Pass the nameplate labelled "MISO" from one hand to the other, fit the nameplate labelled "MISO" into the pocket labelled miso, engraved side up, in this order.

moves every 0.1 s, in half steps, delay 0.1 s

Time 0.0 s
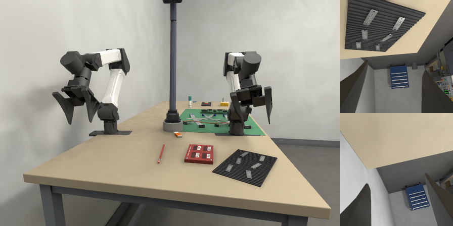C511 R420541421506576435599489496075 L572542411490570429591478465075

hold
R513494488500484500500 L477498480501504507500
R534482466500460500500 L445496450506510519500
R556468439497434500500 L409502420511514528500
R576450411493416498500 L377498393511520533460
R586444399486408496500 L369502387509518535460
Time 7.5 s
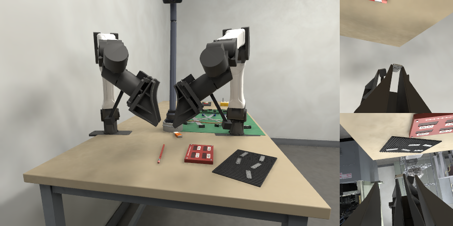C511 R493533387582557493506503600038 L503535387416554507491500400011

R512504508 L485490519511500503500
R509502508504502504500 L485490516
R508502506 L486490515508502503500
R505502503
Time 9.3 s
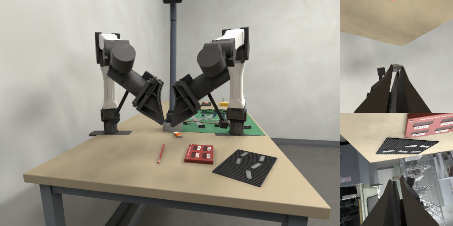C511 R496533389581558495506501600011 L501534389416553509492504400011

hold
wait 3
L491492508504502502519
hold
hold
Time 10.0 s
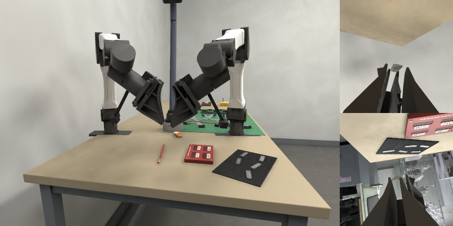C511 R496533389581558495506501600011 L501534389416553509492504400030

hold
L509482508503502503500
L542466505498504504500
R500510503511512509500 L584452489494500505500
R500528508527530521500 L627438462490488507500
R505542514543548534500 L654430435485474508500
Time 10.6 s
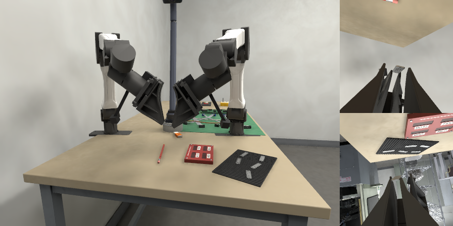C511 R495533389581559494507500600011 L507534389416554510492506401030

R513550523553560541500 L663432427484466506500
R520552528556568544500 L657442435487462506540
R520550531554574545500 L649456444490462504540
R517546531549578545500 L650466452493460504533
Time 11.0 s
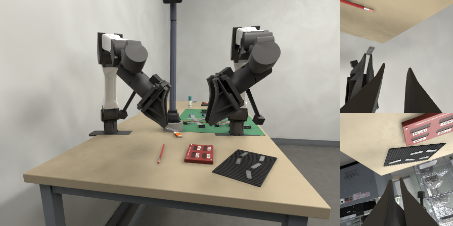C511 R498537392572569491525486596011 L529530377415553493510502401042

R517540528543582545500 L655468458493458504500
R518536527536584543500 L652468466491458502500
R523534525529588541500 L644470475493462501500
R526532525523590541500 L625470487493468501500
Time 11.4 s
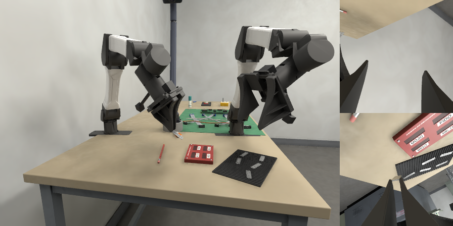C511 R504542397553584485560475576011 L555530369420553471535502406075

R528530523518590538500 L599472494493474501500
R530530519509592535500 L569470500493482501500
R530530516503594530500 L538470504
R530530516496596528500
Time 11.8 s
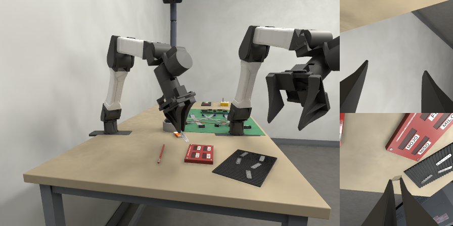C511 R510544400536590478583480552011 L570530367425553460548502412075

R532528512489596523500
R535526506482594519500
R537526502474592513500 L500472506
R540526499468588507500
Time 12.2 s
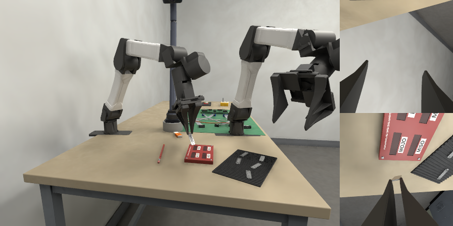C511 R518548404515592464599490514011 L572530367426553459550502413075

R544528498463584501500
R548526497462574496500
R545524497462562494500
R540520497468546494500
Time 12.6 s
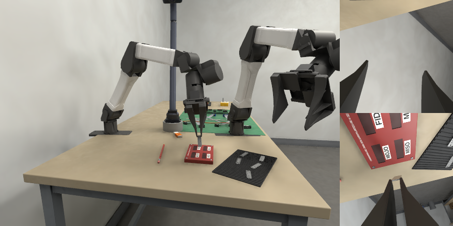C511 R524550406502587450598490485011 L572530366426553459550502413075

R534516496476532494500
R527512494482520495500
hold
R512506489
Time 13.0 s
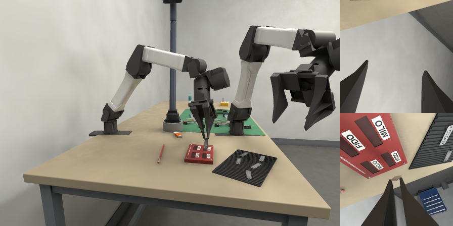C511 R530553408495581441594485471011 L572530366426553459550502413075

hold
hold
hold
R511508488496496496500
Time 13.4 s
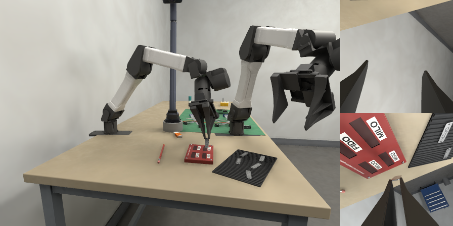C511 R530553408494580440594484469011 L572530366426553459550502413075

R509508484499488493500 L500472506
R504514483499484493500
R496522490502482493500
R493524493502486493500
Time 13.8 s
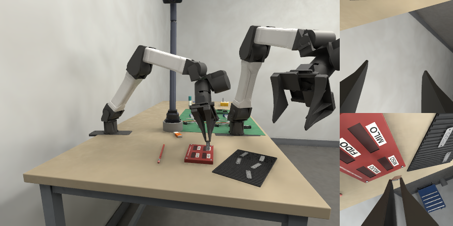C511 R529558407495581441595486473011 L572530366426553459550502413075

R500522492502490493500
R506528495502492493500
R503544497504496499500
R499544499
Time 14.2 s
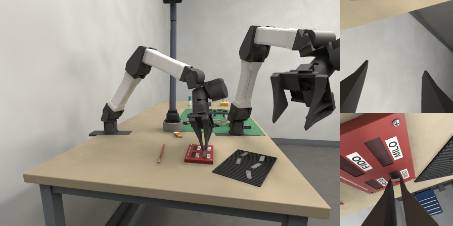C511 R528562407497581442596486475011 L572529366426553459550502413075

hold
R496534498
hold
R494530500505498503500
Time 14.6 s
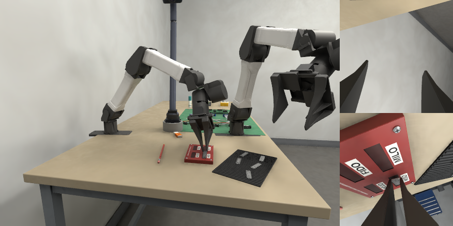C511 R528564407497581442596486476011 L572529366426553459550502413075

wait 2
R493528493500500506500
R489528485495500510500
R487528479491502511500
R486528475489502512500 L500472506
R486528475489502512500
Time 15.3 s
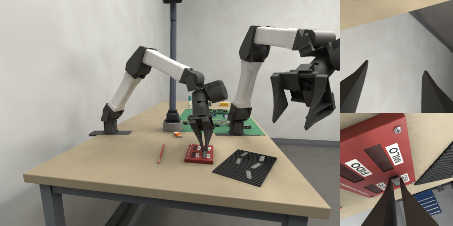C511 R528564407497581441596486476011 L572529366426553459550502413075

R486528478491502511500
R487530482
R487534482494502511500
R485536484
R485538484
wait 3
R485538484494502511507
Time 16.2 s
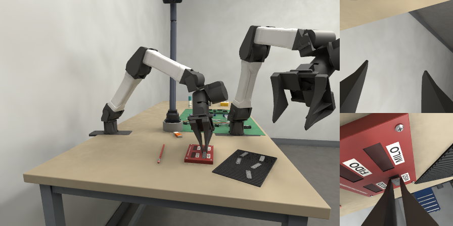C511 R528564406496579439596487476011 L572529366426553459550502413075

hold
R484538488498502513500
hold
hold
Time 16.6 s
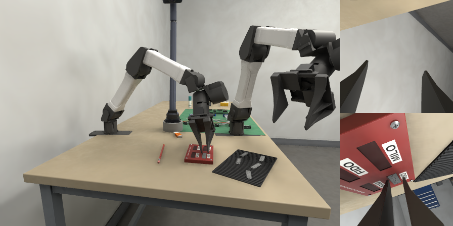C511 R528564404495578437596487476018 L572529366426553459550502413075

hold
R488506489497500505500
R489478485491500502500
R488466481489500502500
R487464479486500505497
R487476482488500505500
R486492488493500507497
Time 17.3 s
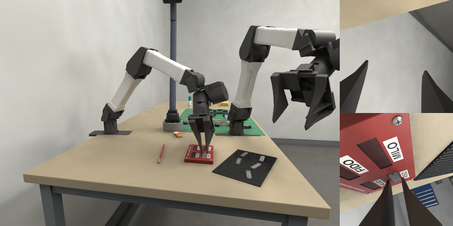C511 R527564404494576436596488477015 L572529366426553459550502413075

R486512491497500508500
R485528495498500510497
R485536495501500510500
R483540496502500511497
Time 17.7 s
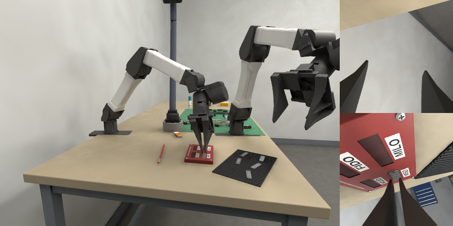C511 R526564403493576435597489477009 L572529366426553459550502413075

hold
R485540495
hold
hold
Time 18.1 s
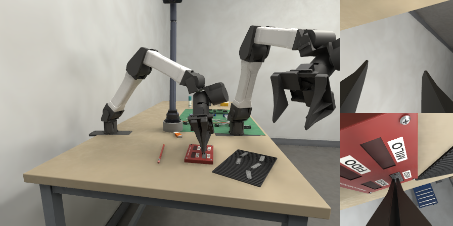C511 R526564403492576435597490477003 L572529366426553459550502413075

R488492508502494509500
R493450522504484510500
R492414548505468512500
R492384572504454510540
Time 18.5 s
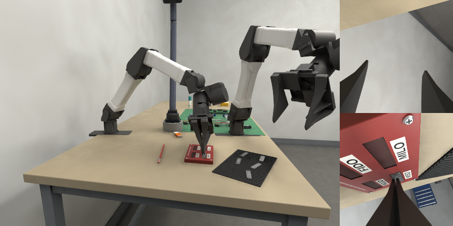C511 R526564404492576436597492479003 L573529366426553459550502413075

R495370588501444507540
R493380595500442506540
R487416587500452506538
R483456568501464507500
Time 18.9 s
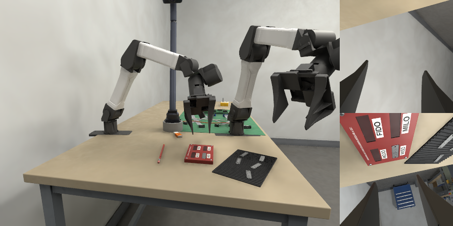C511 R526545416507575434600494503075 L573529366426553459550502413075

R485484546503476506500
hold
hold
hold
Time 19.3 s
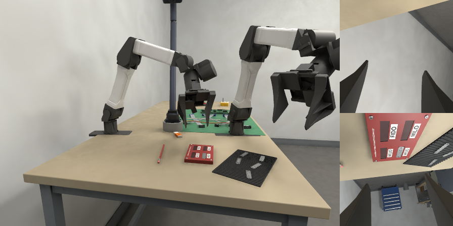C511 R523546420508576435599500511075 L573529366426553459550502413075

hold
hold
hold
hold
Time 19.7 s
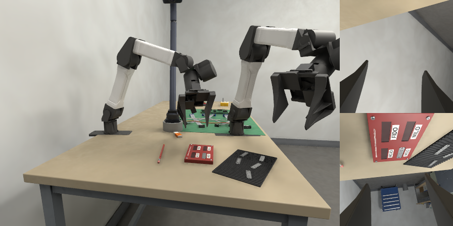C511 R523546420508576435599500511075 L573529366426553459550502413075

hold
hold
hold
hold
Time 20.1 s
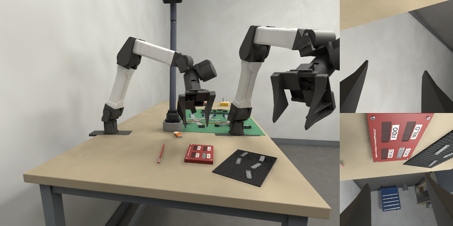C511 R523546420508576435599500511075 L573529366426553459550502413075

hold
hold
hold
hold
hold
hold
hold
hold
hold
hold
hold
hold
hold
hold
hold
hold
hold
hold
hold
hold
hold
hold
hold
hold
hold
hold
hold
hold
hold
hold
hold
hold
hold
hold
hold
hold
hold
hold
hold
hold
R507482507
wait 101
done
